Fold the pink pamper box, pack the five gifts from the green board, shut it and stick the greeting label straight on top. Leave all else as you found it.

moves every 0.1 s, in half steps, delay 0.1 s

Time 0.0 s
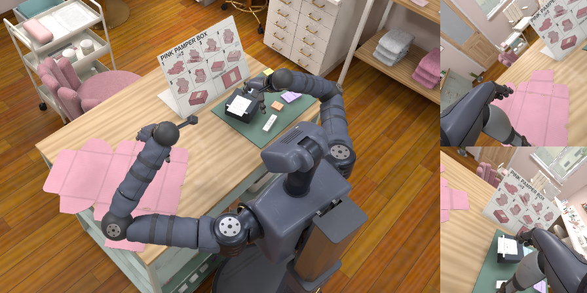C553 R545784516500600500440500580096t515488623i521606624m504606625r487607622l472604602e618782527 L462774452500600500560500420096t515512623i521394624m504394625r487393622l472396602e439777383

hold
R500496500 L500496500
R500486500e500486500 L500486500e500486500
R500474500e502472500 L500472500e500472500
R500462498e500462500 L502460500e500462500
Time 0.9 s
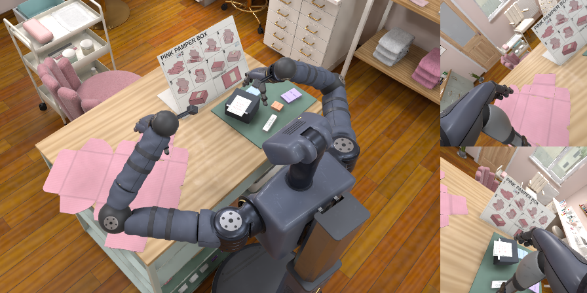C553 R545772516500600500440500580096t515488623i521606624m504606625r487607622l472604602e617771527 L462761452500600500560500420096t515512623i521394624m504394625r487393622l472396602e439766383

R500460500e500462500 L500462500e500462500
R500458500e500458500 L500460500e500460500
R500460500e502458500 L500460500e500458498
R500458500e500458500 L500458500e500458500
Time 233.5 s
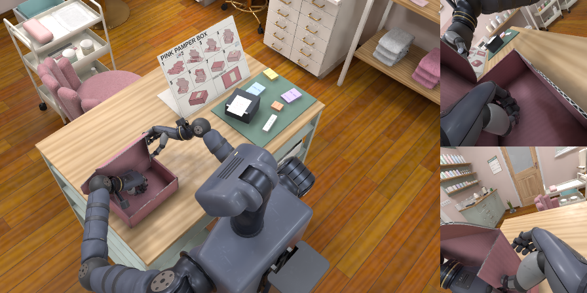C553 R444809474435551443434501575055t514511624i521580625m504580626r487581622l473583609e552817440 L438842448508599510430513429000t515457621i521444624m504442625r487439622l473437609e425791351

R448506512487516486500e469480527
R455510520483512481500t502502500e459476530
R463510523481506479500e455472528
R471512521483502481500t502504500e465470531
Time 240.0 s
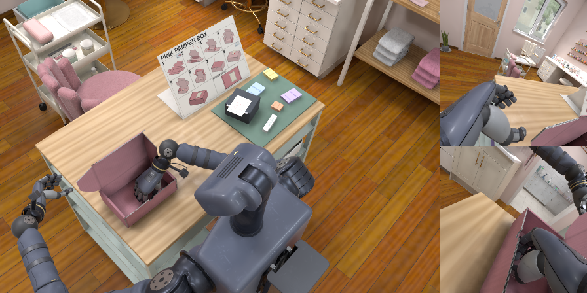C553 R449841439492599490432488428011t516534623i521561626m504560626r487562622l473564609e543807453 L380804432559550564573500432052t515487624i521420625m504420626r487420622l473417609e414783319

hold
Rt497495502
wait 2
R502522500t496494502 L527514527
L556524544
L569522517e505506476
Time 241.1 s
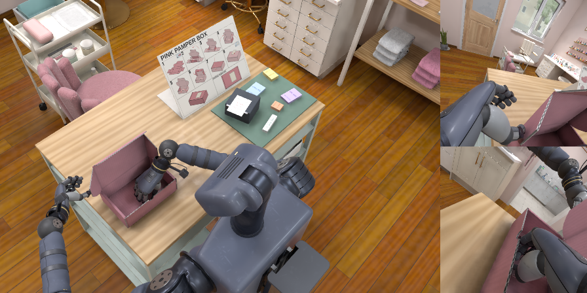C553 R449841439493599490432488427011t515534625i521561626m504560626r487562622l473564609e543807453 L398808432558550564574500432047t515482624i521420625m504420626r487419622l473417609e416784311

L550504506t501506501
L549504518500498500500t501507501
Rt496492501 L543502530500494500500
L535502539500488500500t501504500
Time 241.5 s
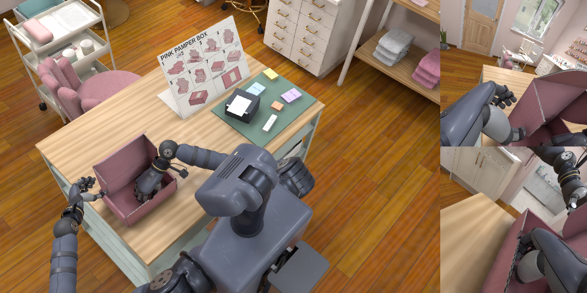C553 R449841439493599490432488427012t515534624i521561626m504560626r487562622l473564609e543807453 L410808434557550565575501434054t514488625i521419625m504420626r487419622l473417609e416784308

Rt496492502 L528502545498484498500t502502500
L514502554496482494500i500501500r500502500l500503500
L496502556492482490500t501493499i500503500m500502499r500501499l500501500e512528558
L482506551485484487500t501489499i500504500m500503499r500502499l500505500e502510558
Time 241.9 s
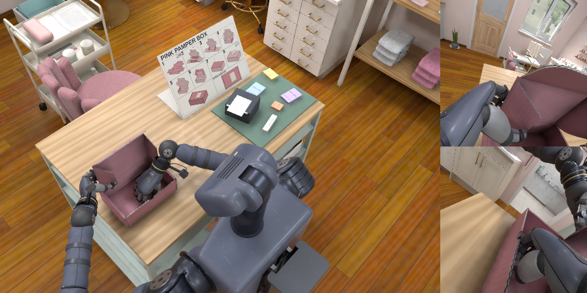C553 R449841439493599490432488427012t515534624i521561626m504560626r487562622l473564609e543807453 L414808444551550570583495444054t514489625i521420625m504420625r487421622l473419609e419791317

L474508545481488483500t501492500i500503500m500502500e496496556
L471510535481492481500t500501500i500498500m500498500r500498500l500498500e492486552
L475510527481496483500
R500524502t496491502 L483508517488500488500t500503500m500498500
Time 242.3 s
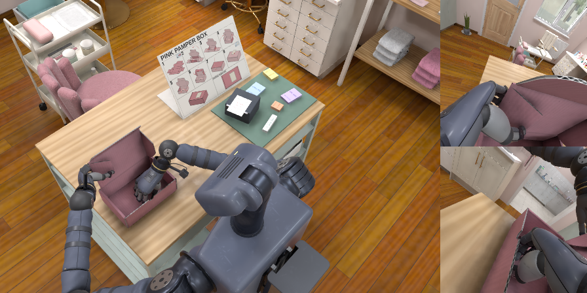C553 R449841439493599490432488428011t515534624i521561626m504560626r487562622l473564609e543807453 L410809451553552567584479450050t515486624i521422625m504421625r487420621l473419609e418789327

L492506508494500494500t501500500
Rt496491502 L494504504
R502526502 L494502498500500500500t501498500
R502526504 L489498476506500508500
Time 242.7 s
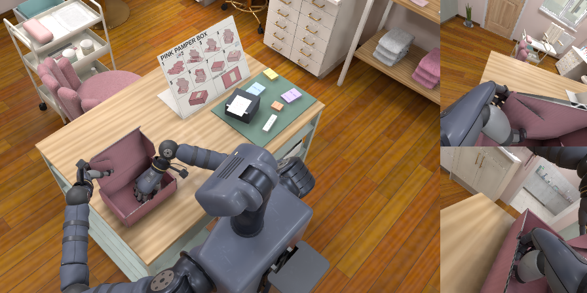C553 R449841439492599490432488428012t515533625i521561626m504560626r487562622l473564609e543807453 L409810452555553565583474451055t515489624i521420625m504419625r487419621l473417609e417788330

Rt496491501 L480492451515500515500t501497500
L478490439517500517500t501496500
L480492439517502515500
R502524502t496490502 L482494441512512512500
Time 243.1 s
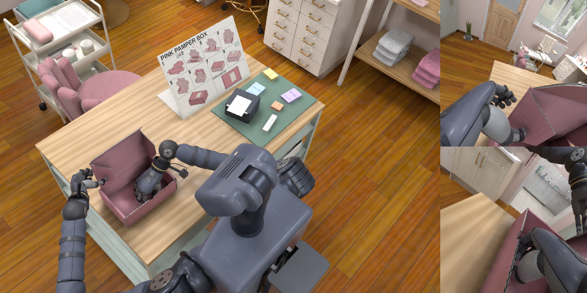C553 R449841439493599490432488427012t515533624i521561626m504560626r487562622l473564609e543807453 L405807439548552571585490449052t515486624i521420625m504419625r487419621l473417609e418788314

L482494443510522508500t500499500
R502524504 L482492443508528506500t500501500
L482494447508526506500
L489496468506516504500
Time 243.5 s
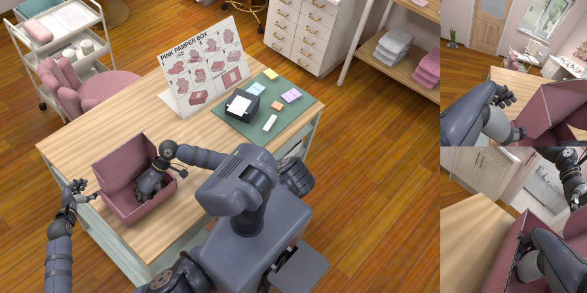C553 R449841439493599490432488428012t515533624i521561626m504560626r487562622l473564609e543807453 L402805428556550565576498436051t515486624i521420625m504419625r487419621l473417609e416781305

hold
L498504504
hold
R502518504t496486501i500504500m500505500r500504500l500504500 L498502502500502502500t500496500i500504500m500504500r500504500l500503500
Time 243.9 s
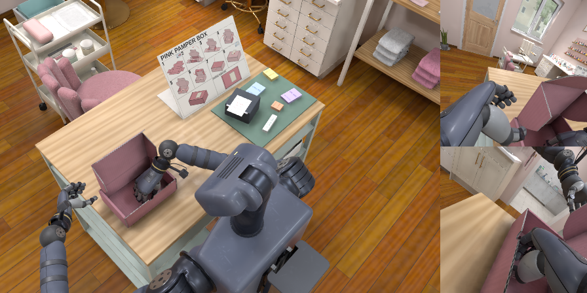C553 R449841439493599490432488428012t515533624i521561626m504560626r487562622l473564609e543807453 L402805425559550564573500432052t515486624i521420625m504419625r487419621l473417609e416781302

R500488504502504502500t496476501i500512500m500512500r500510500l500511500 L504504502500510512500t500495500i500505500m500505500r500505500l500504500
R498452506506508508500t497474500r500510500 L510506502501520522500i500505500l500504500
R502424508508510512500t500488499r500507500 L516504499501524526500t499496500i500504500m500504500r500505500l500504500
R512418512508508510500t503505499 L518502495501524526500t500497500i500502500m500501500l500504500
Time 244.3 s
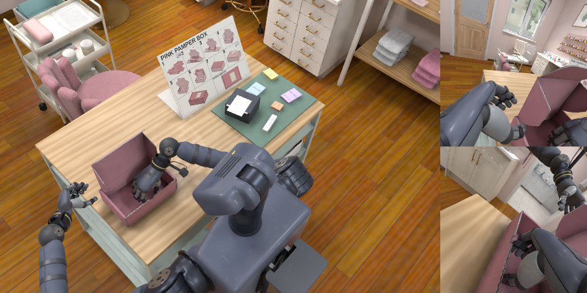C553 R448834440489599494430488430045t512511625i521571626m504571626r487571622l473574609e545807454 L403806425559556558566509425042t516482624i521425625m504424625r487424621l473421609e416782302

R525422517508506508500t503510500 L516502495501524526500t501485498i500507499m500504500
R533430523510504508500t502509500 L516504497501526526500t500497500i500502500m500501500
R541442531510502510500 L516504499501526526500t501488498i500507499m500505500
R548452540510500510500 L516504497501524528500t499506501i500497501m500500501
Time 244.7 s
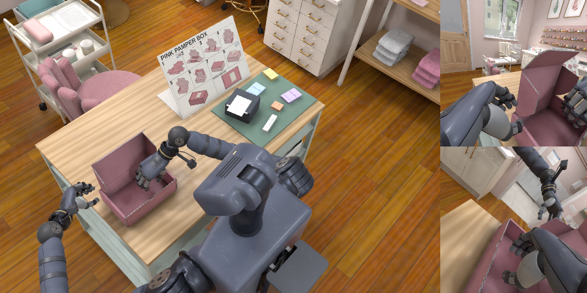C553 R454818444482598502428488432037t515520625i521572626m504572626r487573622l473574609e549804459 L407807423557568547547521414030t516473624i521430625m504427625r487427621l473425609e417783304

R552478548510500506500 L518502497501524528500
R550506552512502506500 L520504497501524526500t499508501m500498500e494494508
R534538547512502508500 L518506497501524526500
R515560539512500508500 L516504495501524526500
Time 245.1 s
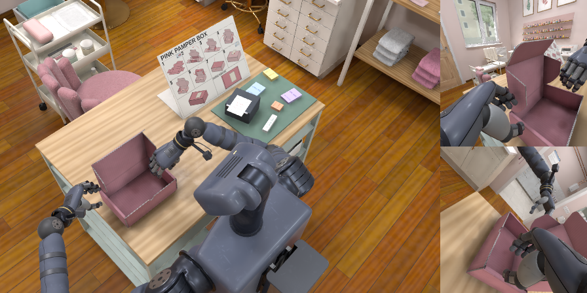C553 R465816456475596512428490432036t515521625i521572626m504572626r487573622l473574609e565802463 L411809422548580537522530407036t515478624i521427626m504427625r487427621l473425609e416783307

R499574528510500506500e523522477 L518504495501526526500
R489576516508502506500 L518504497501526526500
R488562508506502506500 L518504497503524526500
R492542506504500504500 L518504495503524526500
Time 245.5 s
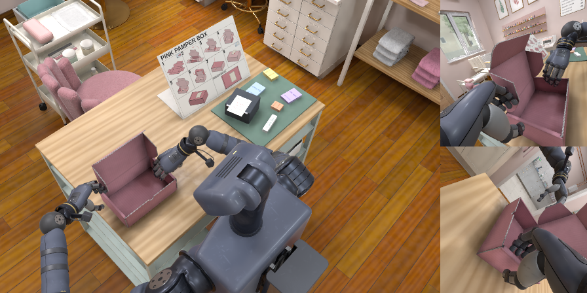C553 R464830461472594518427491432036t515521625i521572626m504572626r487573622l473574609e568805459 L414810421539587530500533406037t515479624i521427626m504427625r487427621l473425609e415783308

R496522504 L520504495501524526500i501500499
L518504495501524526500
L518506495501524526500
L518506497501524526500
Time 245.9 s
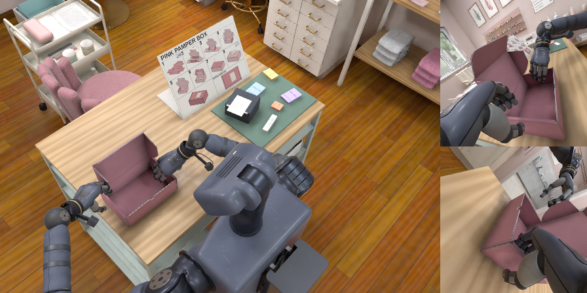C553 R463835462471594519428491431036t515521625i521572626m504572626r487573622l473574609e568806458 L417811420525593526476532408036t515479624i521428625m504427625r487427621l473425609e415782310

L520504495501526526500
L520504495501526528500
L520506497501524528500
L518510497501524526500
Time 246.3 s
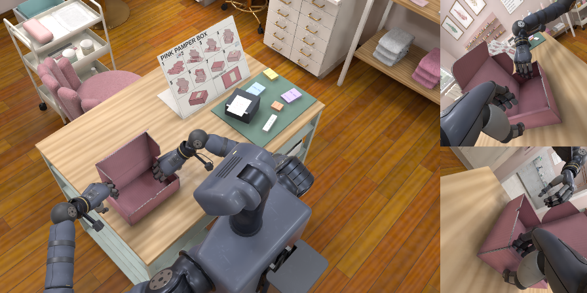C553 R463834462471594519428491431036t515521625i521572626m504572626r487573622l473574609e568806458 L421813419508597523451524416037t515479624i522427625m504427625r487427621l473425609e414781312

L518514495501524526500
L516516497503524526500
L514526499503522526500
L510542502505520526500
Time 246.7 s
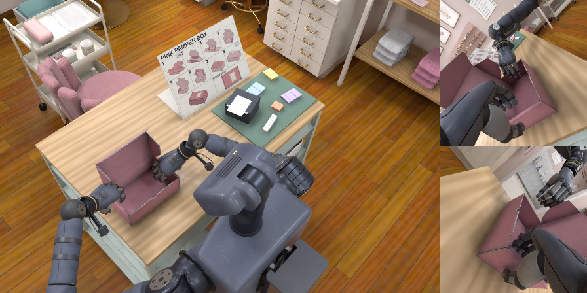C553 R463834462471594519428491431036t515521625i521572626m504572626r487573622l473574609e568806458 L424816419494597524434515426037t515479624i522427625m504427625r487427621l473425609e413781313

L500564508507512520500l499500500e508516504
L491576514506504512500
L489566514506500506500
L492546510504500504500
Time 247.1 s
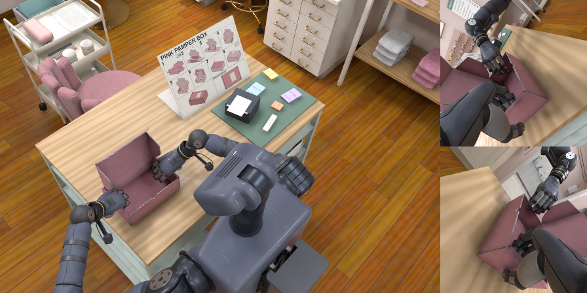C553 R463834462471594519428491431036t515521625i521572626m504572626r487573622l473574609e568807458 L423830421484594529427509432037t515479624i522427625m504427625r487427621l472425609e415784314

L496524504
hold
hold
hold
hold
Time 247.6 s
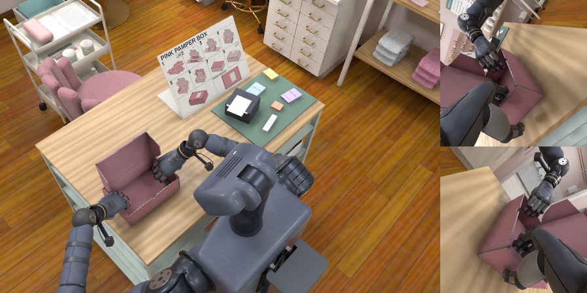C553 R463834462471594519428491431036t515521625i521572626m504572626r487573622l473574609e568806458 L422834422483594530427509432037t515479624i522427625m504427625r487427621l472425609e417787315

hold
R502498498 L500498500
R504496496 L500496500
hold
hold
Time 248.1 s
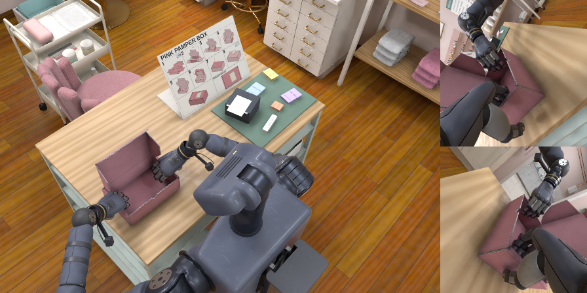C553 R464834461471594519428491431036t515521625i521572626m504572626r487573622l473574609e569806458 L422834422483594530427509432037t515479624i522427625m504427625r487427621l472425609e417787315

hold
Rt500505500i500494500m500494500r500494500l500495500 Lt500495500i499503501m500505500r500504500l500505500
hold
Rt500501500i500494500m500494500r500494500l500495500 Lt500495500i500504500m500505500r500504500l501505500
Rt500498500i500494500m500494500r500494500l500495500 Lt500496500i500506500m500505500r500504500l500505500
Ri500494500m500494500r500494500l500495500 Lt500496500i500506500m500505500r500504500l500505500
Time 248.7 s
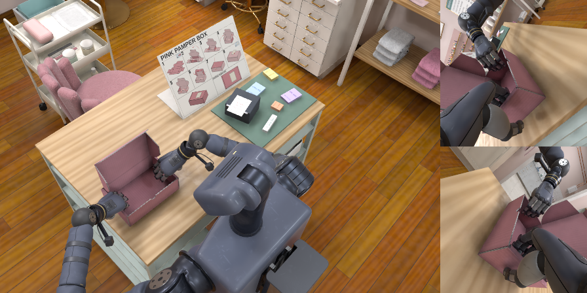C553 R464834461471594519428491431027t515524625i521567626m504566626r487567622l473570609e569806458 L422834422483594530427509432028t515474624i521430626m504432625r487431621l472430609e417787315

Ri500494500m500494500r500494500l500496500 Lt500496500i500505500m500501500r500504500l500505500
Ri500494500m500494500r500494500l500496500 Lt500496500i500506500m500499500r500504500l500506500
Ri500494500m500494500r500494500l500496500 Lt500496500i500506500r500504500l500506500
Ri500494500m500494500r500494499l500496500 Lt500496500i500506500r500504500l500506500
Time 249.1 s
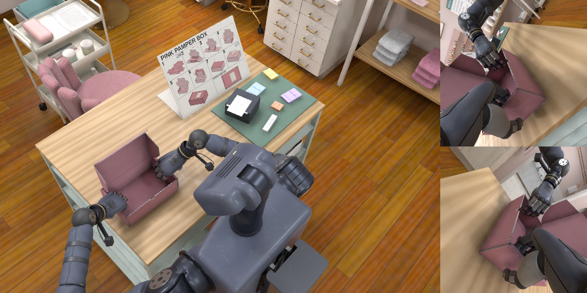C553 R464834461471594519428491431022t515522625i521559626m504559626r487559622l473564609e569806458 L422834422483594530427509432019t515469624i521437626m504435625r487436621l472436609e417787315

Ri500493500m500494500r500494499l500496500 Lt500496500i500507500r500504500l500506500
Rt501506499i500498499m500498499r500498499l500491500 Lt500496500i500501499r500504500l501501500
Rt501514497i499495497m501498497r501498499l499491500 Lt500495500r500504500
Rt502521495i499492496m501496497r501497499 Lt500497500i500500499r500505500
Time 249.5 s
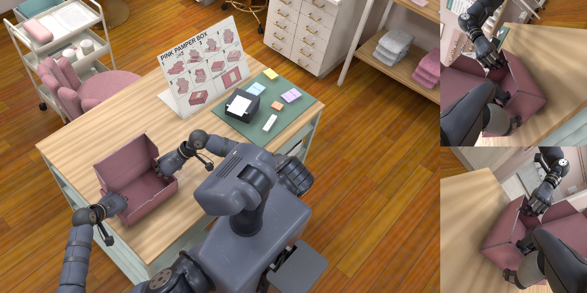C553 R463834461470594519428491431016t515523624i521553626m503554626r487555622l473558609e569806458 L422834422483594530427509432012t515465625i521442626m504434625r487441621l472441610e417787315

Rt502521493i499490495m501495497l500498499 Lt500495498i500509498m500502499r501501500l500502499
R502498502t502517495l501497499 Lt501487495i499514497m500505499r501503499
Rt502518494i499489496m500493498r500497499 L498502498500498500500t502479491i499516495m501506498r501505498l500503499
Rl501497499
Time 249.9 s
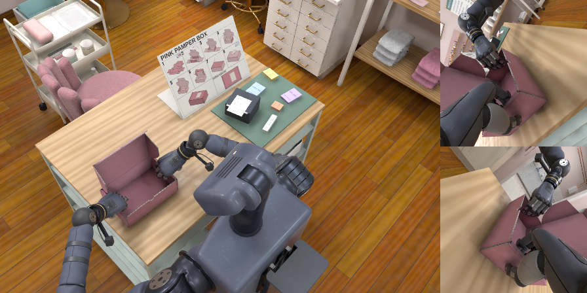C553 R463834461471594519428491431005t516532623i520552624m505553624r488554622l472554609e569806458 L422834422483594530427509432009t515463624i521443626m504436625r488441622l472441609e417787315

Rt502519494i500488496m500492498r500496498 Lt502479491i499516494m500504498
Ri500488495
Lm500501500
hold
hold
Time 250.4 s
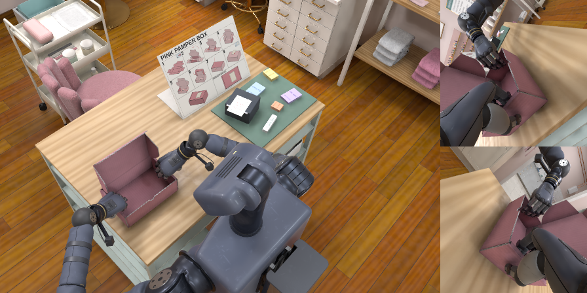C553 R463834461471594519428491431004t515532623i520551625m504552626r487553621l472554609e568806458 L422834422483594530427509432005t515462624i522443626m504440623r488442622l472441609e417787315

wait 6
R502468502 L498468498
R502434502 L498436498
R502422502 L498422496
R504424500 L502424494
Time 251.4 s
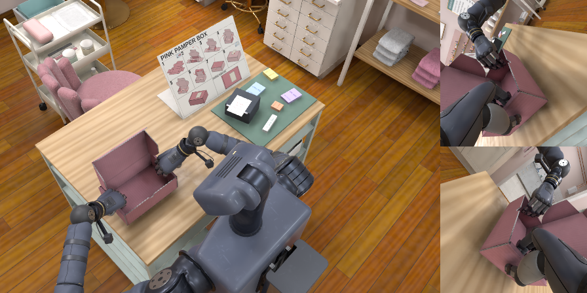C553 R463827461471594519428491431004t515532624i520551625m504552626r487553621l472554609e568805460 L422827422483594530427509432005t515462624i522443626m504440623r488442622l472441609e415785315

R512426494500500500500t501520493m501492495r501497499l500498500 L509426486500496500500t503480492m500501499r501505498
R517430485500498500500 L519430475
R527440475500496500500 L531438463500494500500
R533450469500494500500 L538450455500490498500
